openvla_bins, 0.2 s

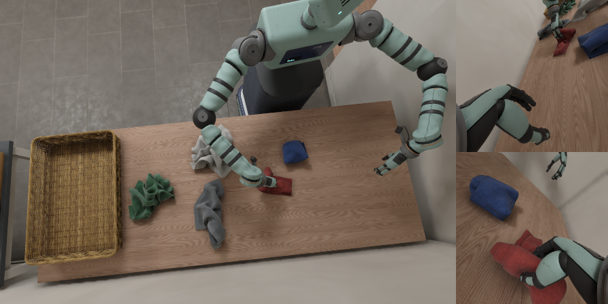R 179 138 1136, -3 18 98, 97 26 -2, 12, tips 12 25 105, 18 49 106, 4 50 105. L 641 52 1037, 1 20 98, 61 -78 15, 46, tips 13 -10 105, 18 -69 106, 3 -69 106. Base. Camera 1186, -1 -20 -98

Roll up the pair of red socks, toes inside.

130 128 126 134 106 131 0 128 129 128 128 127 128 128 127 128 128 128 128 128 128 128 145 128 128 128 128 128 128 128 128 128 128 128 128
